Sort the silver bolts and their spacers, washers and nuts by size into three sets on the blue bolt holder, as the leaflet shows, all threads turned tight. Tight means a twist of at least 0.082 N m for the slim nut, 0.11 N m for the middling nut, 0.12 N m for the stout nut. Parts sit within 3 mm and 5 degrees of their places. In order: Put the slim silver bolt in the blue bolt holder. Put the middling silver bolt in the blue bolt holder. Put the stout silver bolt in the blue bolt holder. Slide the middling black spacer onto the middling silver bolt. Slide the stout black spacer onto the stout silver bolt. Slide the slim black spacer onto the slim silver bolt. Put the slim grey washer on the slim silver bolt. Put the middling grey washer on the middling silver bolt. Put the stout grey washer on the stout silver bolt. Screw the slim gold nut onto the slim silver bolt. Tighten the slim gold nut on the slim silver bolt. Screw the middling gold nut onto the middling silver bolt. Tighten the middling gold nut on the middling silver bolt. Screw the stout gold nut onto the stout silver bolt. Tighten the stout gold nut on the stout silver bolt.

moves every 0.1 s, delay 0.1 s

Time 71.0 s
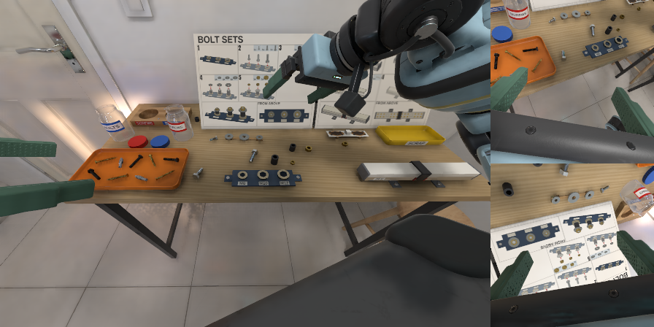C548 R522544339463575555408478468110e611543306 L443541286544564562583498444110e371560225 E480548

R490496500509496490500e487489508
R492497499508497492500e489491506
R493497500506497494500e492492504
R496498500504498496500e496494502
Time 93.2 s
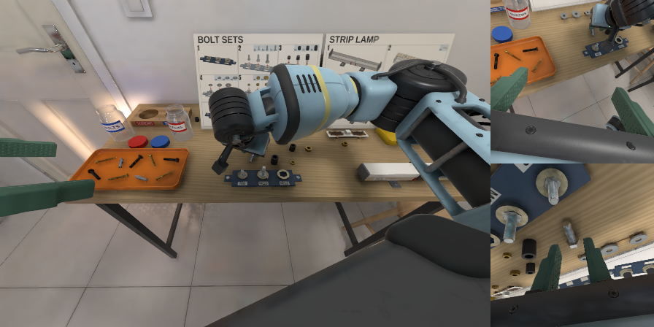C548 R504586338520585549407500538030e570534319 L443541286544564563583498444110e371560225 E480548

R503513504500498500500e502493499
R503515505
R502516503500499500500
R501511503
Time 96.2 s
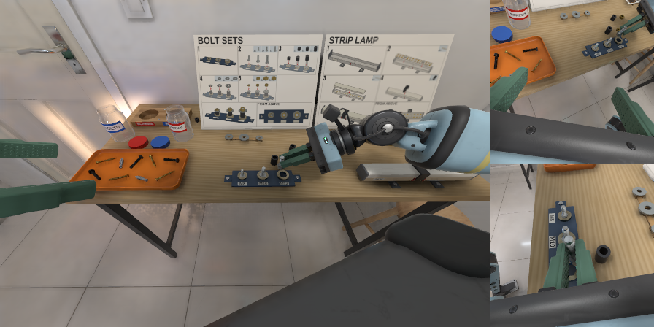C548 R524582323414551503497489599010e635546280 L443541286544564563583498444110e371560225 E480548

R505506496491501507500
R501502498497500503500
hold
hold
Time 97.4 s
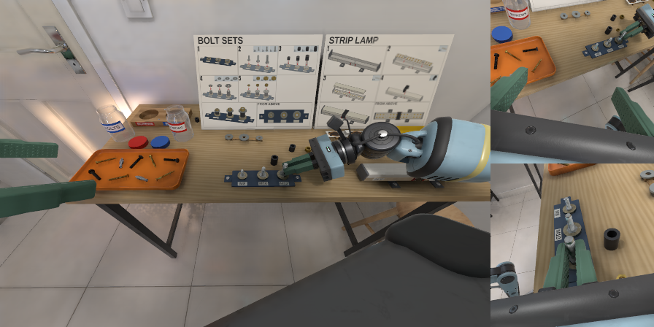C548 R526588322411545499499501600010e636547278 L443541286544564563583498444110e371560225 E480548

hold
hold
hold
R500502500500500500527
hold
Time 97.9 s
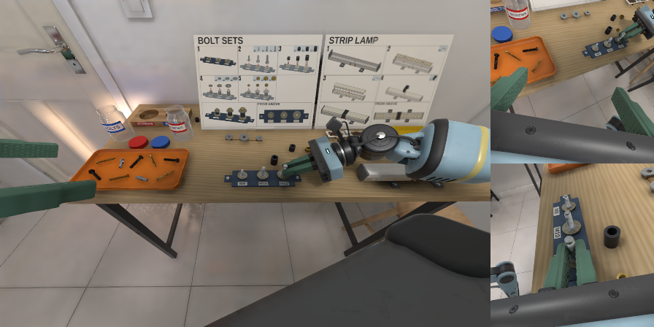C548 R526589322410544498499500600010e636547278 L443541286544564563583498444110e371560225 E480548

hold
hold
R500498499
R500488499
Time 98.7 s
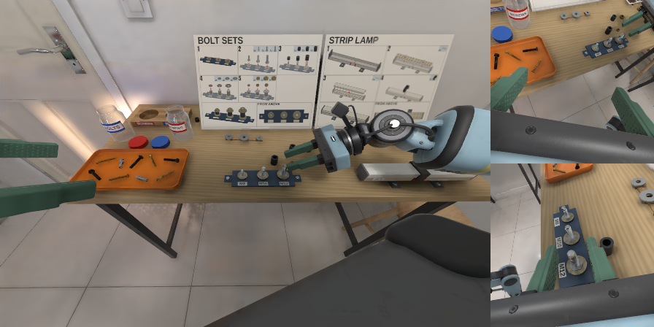C548 R526578324413549503506503600037e637545277 L443541286544564563583498444110e371560225 E480548

R513485529493525487500
R514495532493528488500
R514503534494531488500
R514512533495532489500
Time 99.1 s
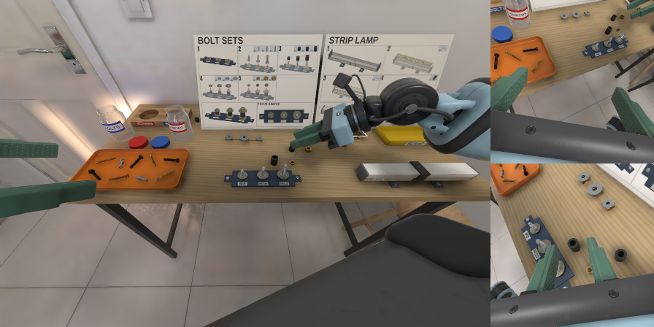C548 R532573337430566528543508590037e636543279 L443541286544564563583498444110e371560225 E480548

R514521532496534490500
R512527527498532491500
R508527517500524494500
R504522508500515497500
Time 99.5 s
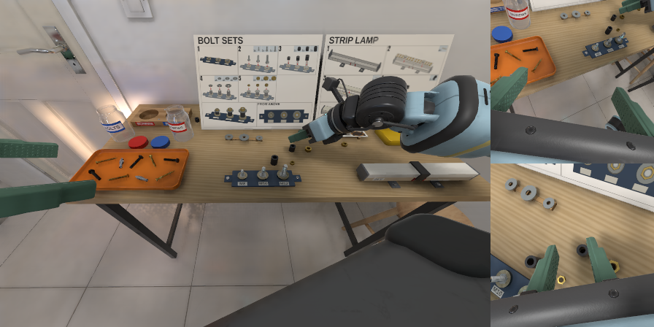C548 R537582349459575551580502560037e631545287 L443541286544564563583498444110e371560225 E480548

R502512503
R500504500500502499500
hold
hold
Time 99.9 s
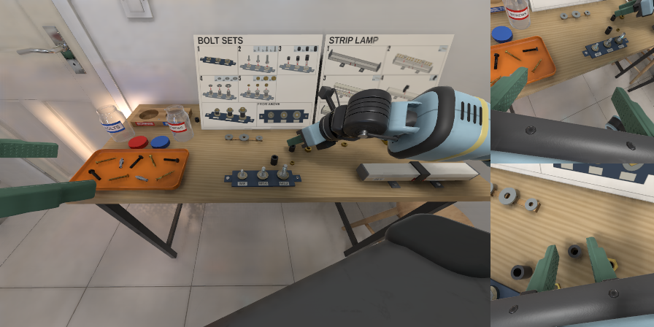C548 R538586350466576555585501552037e628548289 L443541286544564563583498444110e371560225 E480548

R499506501
R498512502500499499500
R498515503
R498515503
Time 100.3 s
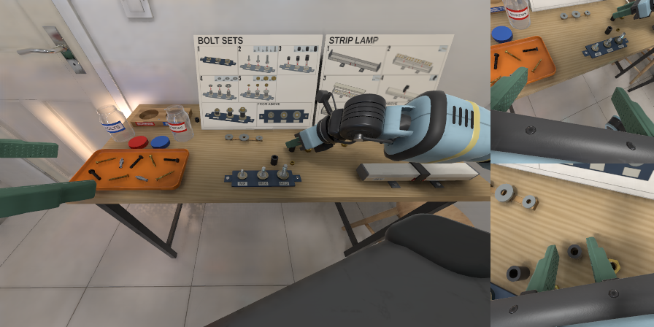C548 R538589351466576555585500553037e628549290 L443541286544564563583498444110e371560225 E480548

R498512502
R499508501
hold
R500501500
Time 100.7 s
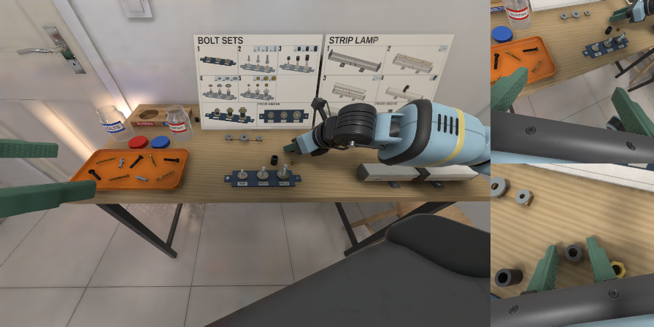C548 R537594352466577555585500553037e627550291 L443541286544564563583498444110e371560225 E480548

hold
hold
R500500500500500500478
hold
hold
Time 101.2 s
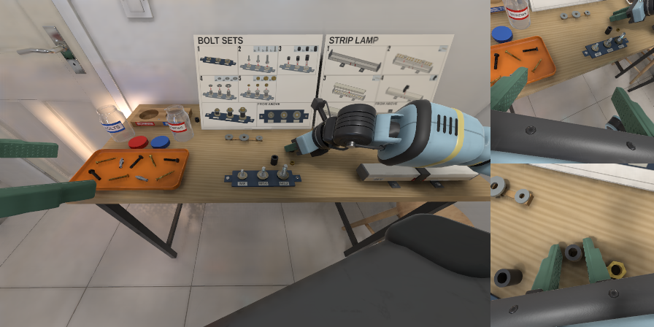C548 R537594352466576555585500553019e627551291 L443541286544564563583498444110e371560225 E480548

hold
R499493499500498500500
R496482496500495499496
R489474488499488499500
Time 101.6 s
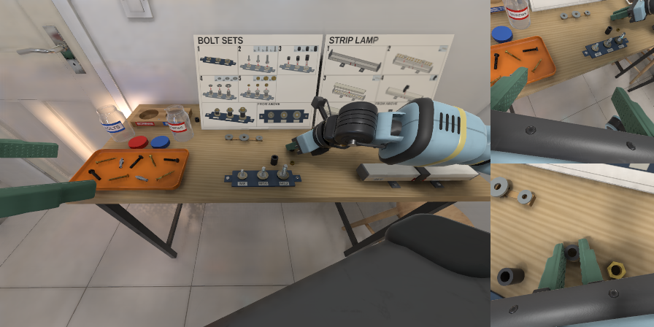C548 R537592351465577554584500555018e627550291 L443541286544564562583498444110e371560225 E480548

R478473476497480498500
R470477468498474498500
R467484465499470499500
R466490464499469501500
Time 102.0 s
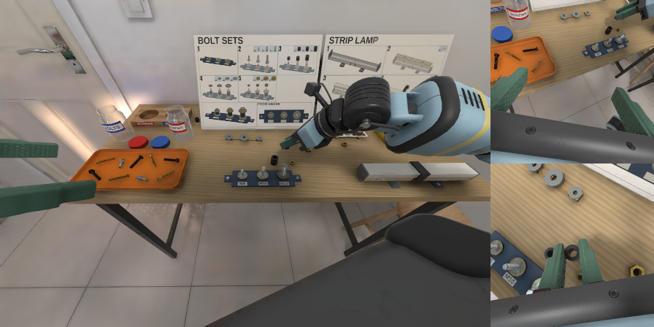C548 R527581340452579539562499578018e626548293 L443541286544564563583498444110e371560225 E480548

R465495463500470503500e490500510
R467499465500475503500
R474504472501482502500
R483505482500489502500
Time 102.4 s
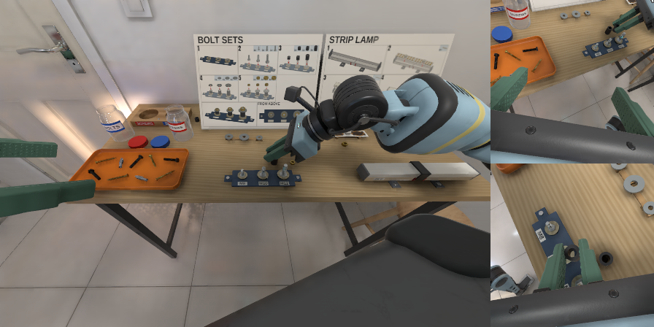C548 R512579325438577516526501597018e622548297 L443541286544564563583498444110e371560225 E480548

R493503492500495501500
hold
hold
hold
R501504501
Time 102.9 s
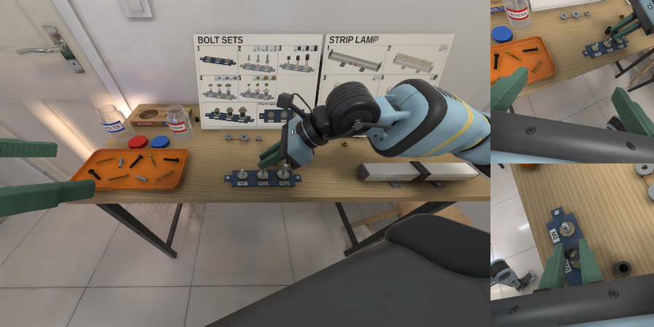C548 R509580322436576512519501598018e619549299 L443541286544564563583498444110e371560225 E480548

R502507502500500499500
R502507502
R501505501
R500505500
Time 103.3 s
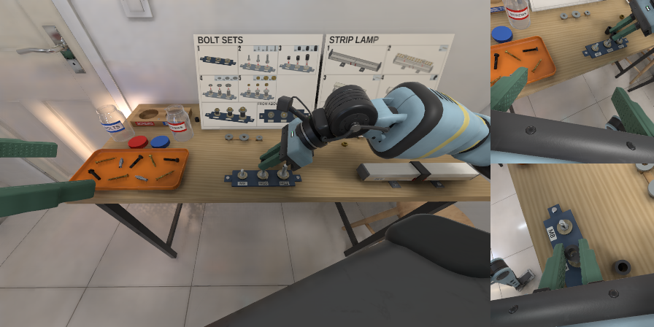C548 R510582322437577512519501598018e620550298 L443541286544564563583498444110e371560225 E480548

R500505500
hold
R500501500
hold
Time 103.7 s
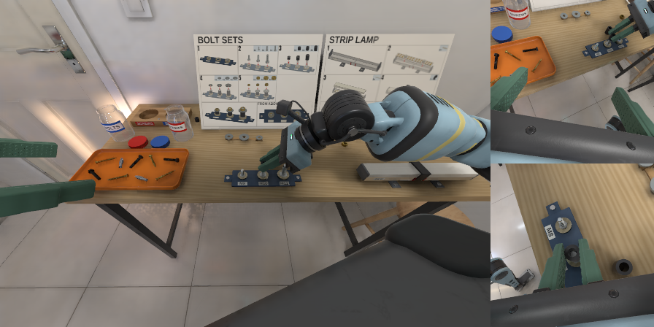C548 R510584322437577512519500598018e620550298 L443541286544564563583498444110e371560225 E480548

hold
R500504500
R500508500
R500513500
R500515500
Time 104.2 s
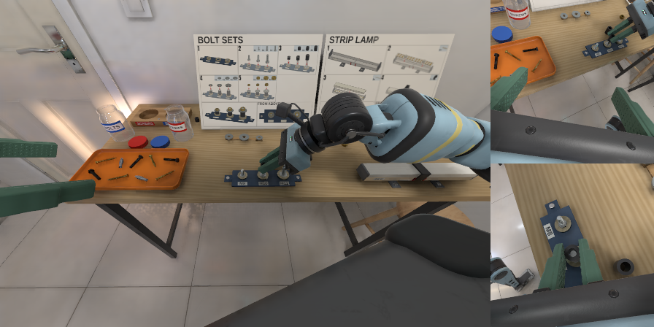C548 R510586322437577512519501598018e620551298 L443541286544564563583498444110e371560225 E480548

R500513500
R500507500
R500503500
hold
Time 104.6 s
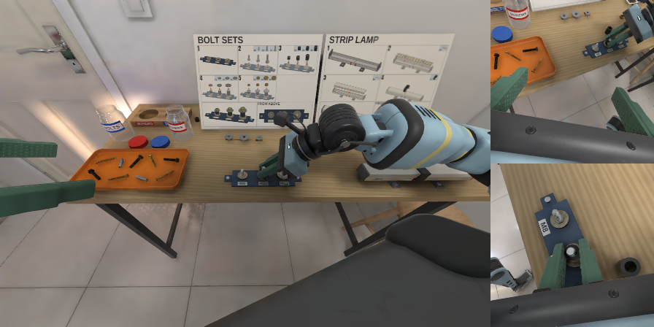C548 R510590322437576512519500598018e620553297 L443541286544564563583498444110e371560225 E480548

hold
R500503500500500500521
hold
hold
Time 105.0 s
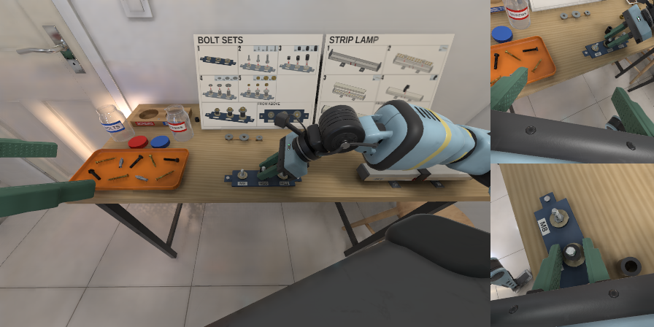C548 R510591322436576512519500598035e620553297 L443541286544564563583498444110e371560225 E480548

hold
R500493499
R500483499
R504476505499506498500
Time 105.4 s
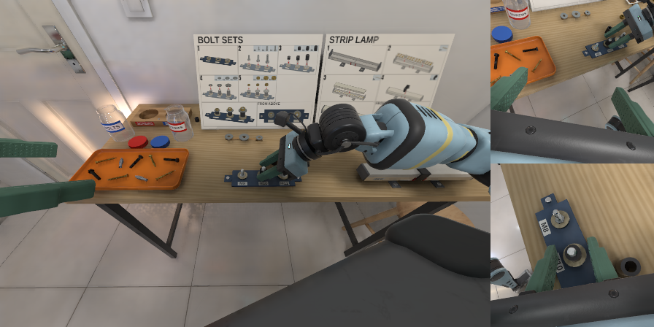C548 R510589322436576512519500598039e620553297 L443541286544564563583498444110e371560225 E480548

R511473514497517495500e497485505
R518481520496527494500e497485504
R522494525496533494500
R520505524497532495500
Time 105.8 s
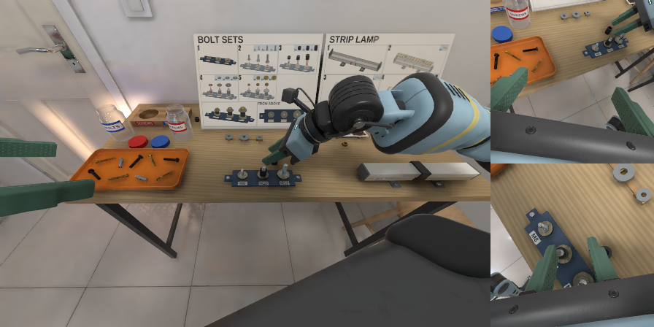C548 R516580329448581526547502588039e620547299 L443541286544564563583498444110e371560225 E480548

R515511518498525496500
R509511510500515498500
hold
hold
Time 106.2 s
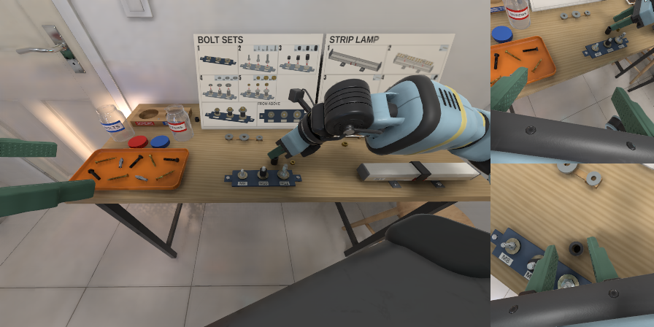C548 R521584335462584539572501569039e618548300 L443541286544564562583498444110e371560225 E480548

R500500500
hold
R500504501
R499511502499500499500
R498516503
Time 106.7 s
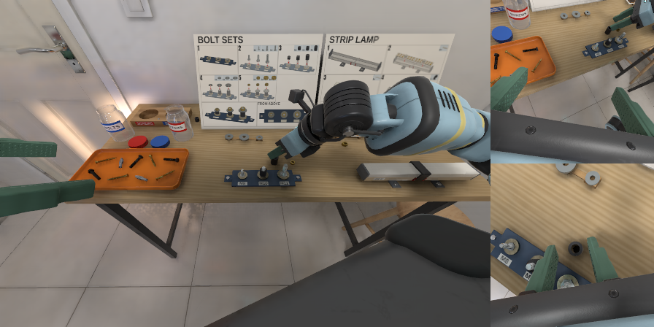C548 R521584335462584539572500569039e618548300 L443541286544564563583498444110e371560225 E480548

R498518503500500499500
R498515502
R499511501
R499507501
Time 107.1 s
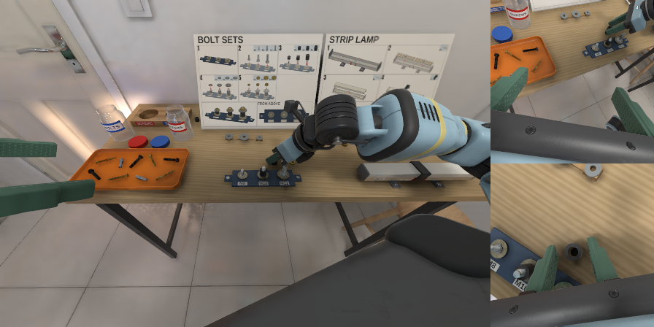C548 R520591336463585538572500569039e617551301 L443541286544564563583498444110e371560225 E480548

hold
hold
hold
R500500500500500500478
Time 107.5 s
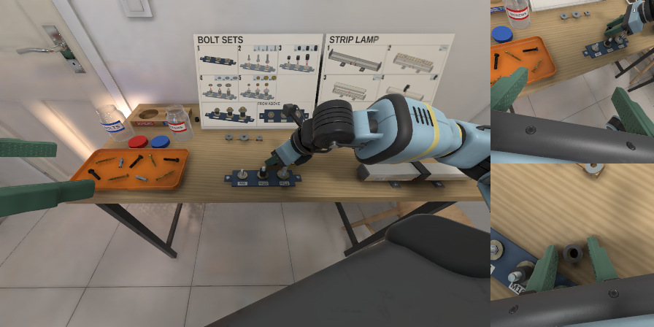C548 R520593337463585538572500569039e616552301 L443541286544564563583498444110e371560225 E480548

hold
hold
hold
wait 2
R500492499500498500496
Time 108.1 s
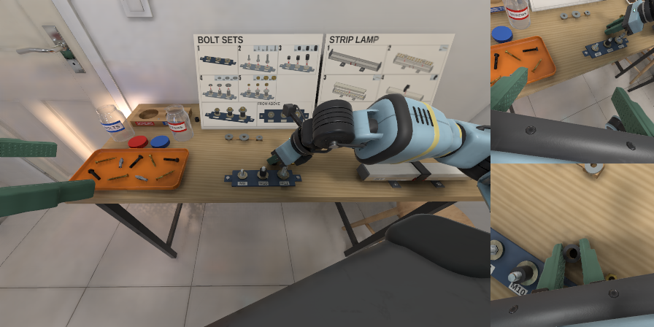C548 R520593337463585538572500569020e616552301 L443541286544564563583498444110e371560225 E480548

R501479497500494500500e503488499
R503469489499487500500e508483495
R507464478499478500500
R508472471500475500500
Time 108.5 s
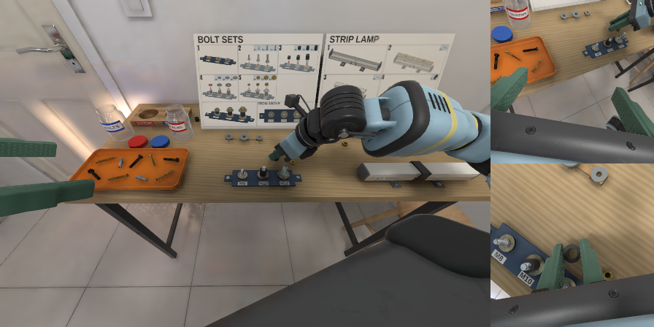C548 R521585335460585534565500576020e618548300 L443541286544564562583498444110e371560225 E480548

R508487470500480500500
R506498478500488500500
R503501490500494501500
hold
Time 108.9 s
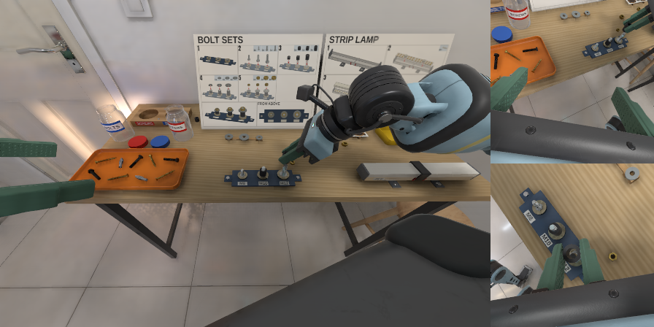C548 R524578323451585522540500591020e625545294 L443541286544564563583498444110e371560225 E480548

R500501500499500500500
hold
hold
R501502500501500499500
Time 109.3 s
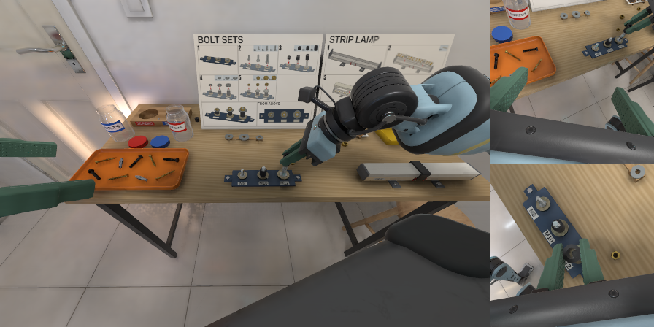C548 R524578323450584520539501592020e626545293 L443541286544564563583498444110e371560225 E480548

R501505500
R501506500
R500505500
R500504500
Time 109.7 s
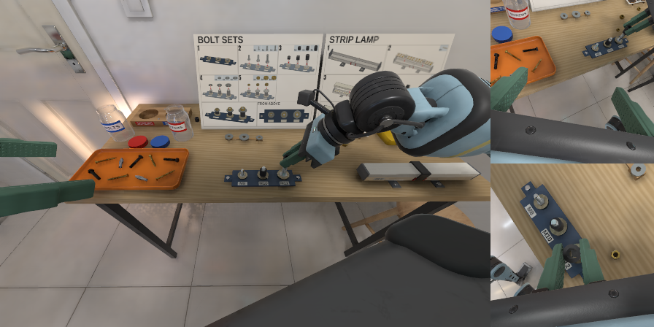C548 R525580323451585521539500592020e626545293 L443541286544564563583498444110e371560225 E480548

R500504500
R500503500
hold
hold
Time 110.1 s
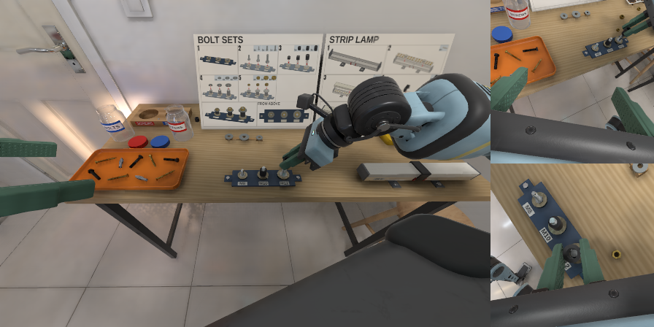C548 R525581322451585521539500592020e626546292 L443541286544564563583498444110e371560225 E480548

R500504500
R500508500
R500511500
R500512500
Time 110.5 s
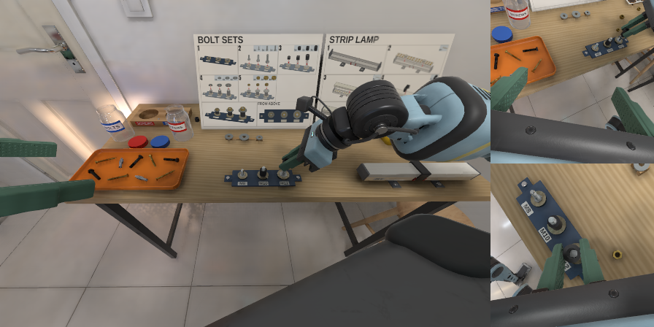C548 R525583322451585521539500592020e626546292 L443541286544564563583498444110e371560225 E480548

R500513500
R500513500
R500510500
R500507500
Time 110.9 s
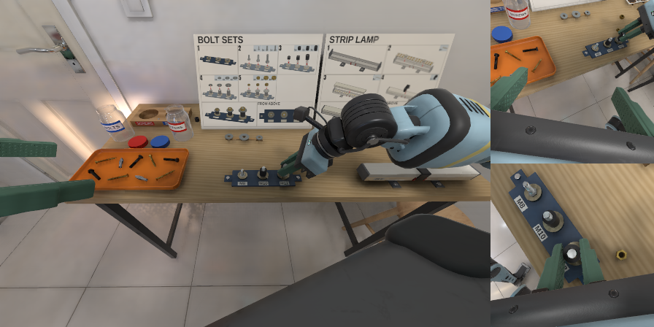C548 R524589322451585521539500592020e626548292 L443541286544564563583498444110e371560225 E480548

hold
hold
hold
R501502500500500499513
hold
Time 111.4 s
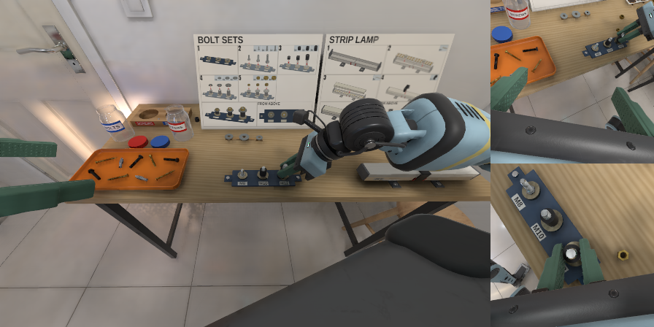C548 R524590322451584521539500592020e627549292 L443541286544564563583498444110e371560225 E480548

R500502500
hold
R500494500
R500483500
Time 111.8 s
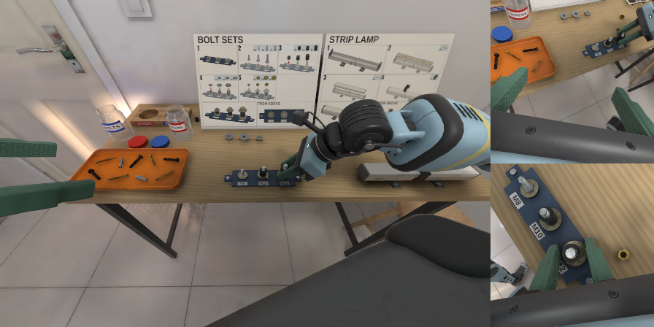C548 R525591322452585521539499592033e626549292 L443541286544564563583498444110e371560225 E480548

R497473505501504501500e496490505
R493467514502512501500e488489513
R489467524503521502500
R486474531505528505500
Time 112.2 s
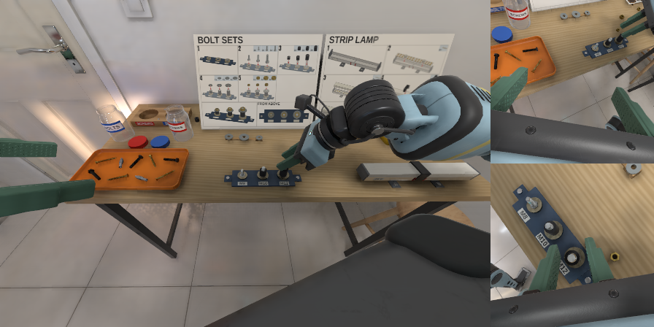C548 R523580325453584526546498589033e624545295 L443541286544564563583498444110e371560225 E480548

R484479534507532507500
R483482536508533509500
R485487533507528509500e471500520
R488494526506519507500
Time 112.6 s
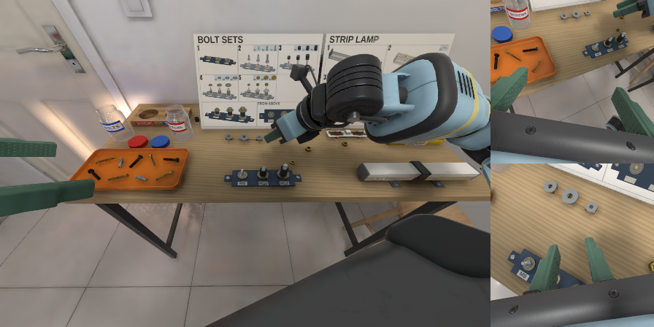C548 R517570340463577553581498559033e612545305 L443541286544564563583498444110e371560225 E480548

R492499517504511504500
R497501507
R499500502501501500500
R500500500
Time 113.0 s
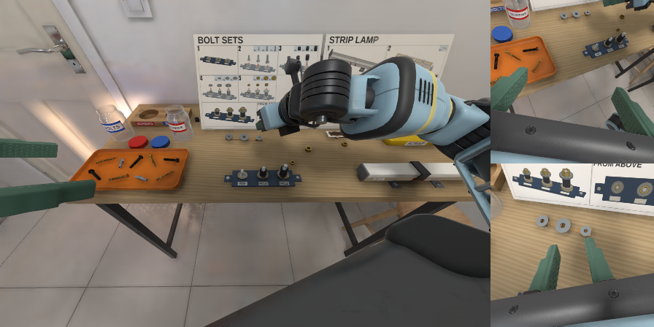C548 R513569348470571564591501542033e605546309 L443541286544564562583498444110e371560225 E480548

R500500500500500500500
B501501497
B502503488
B504507476
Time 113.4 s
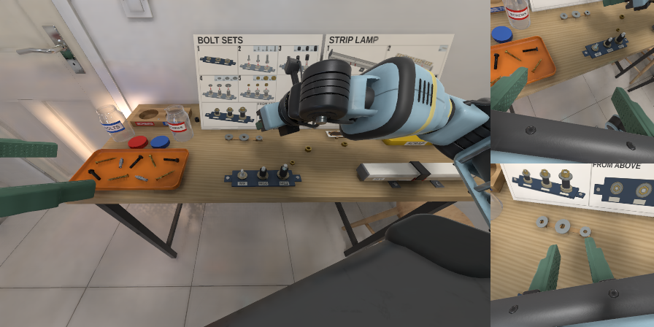C548 R513569348470571564591501542033e605546309 L443541286545564562583498444110e371560225 E480548

B506511463
B508515452
B510517442
B512519434
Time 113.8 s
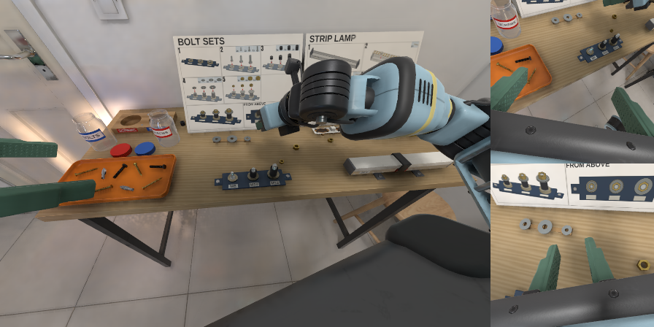C548 R517565348471571565592501540033e608542308 L446537288546564562581498442110e372556229 E480548

R500501500 B513520429
B514521426
B514522425
B514521426
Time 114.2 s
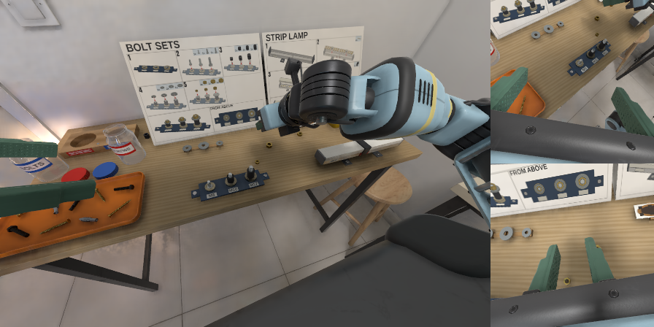C548 R519569345472571565592501539033e610546304 L447541286546564561581498441110e373560228 E480548

B513520429
B512518435
B510516443
B508514453
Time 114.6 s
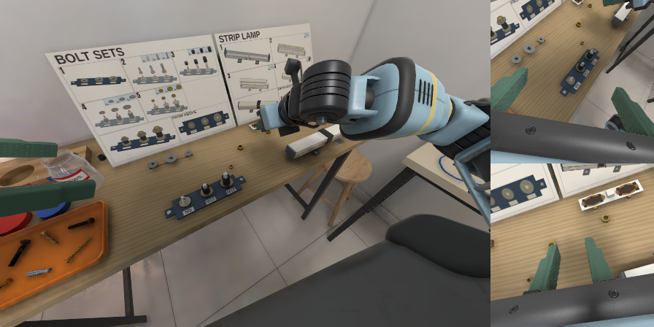C548 R515566349471571564592501540033e607543308 L444538289546564561581498442110e370557229 E480548

B506511464
B504507477
B502503490
hold
